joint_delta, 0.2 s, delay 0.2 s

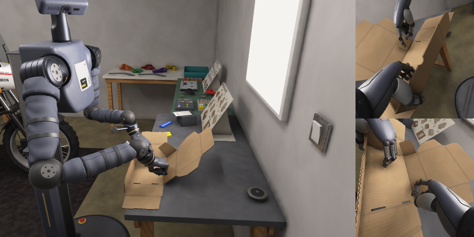R joints 13 40 -41 108 44 -54 -10, 437 -140 837, 0 0 -100, 64 77 0, 0, tips 33 78 94, 29 110 121, 5 40 64, -9 37 59, -22 38 54. L joints -10 14 -34 118 5 -68 2, 337 40 819, -5 4 -100, -81 59 6, 66, tips 15 -9 124, 21 -94 125, 4 -85 125, -12 -82 122, -27 -84 109. Torso joints 797. Base. Camera 541 -1059 1487, -2 93 -37, 100 2 2

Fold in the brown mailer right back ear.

R507492497486501501495500t500500500i500500500m500501500r500500500l500500500 L506497499485503484499498t500499500i500505500m500501500r500499500l500500500 B500500500
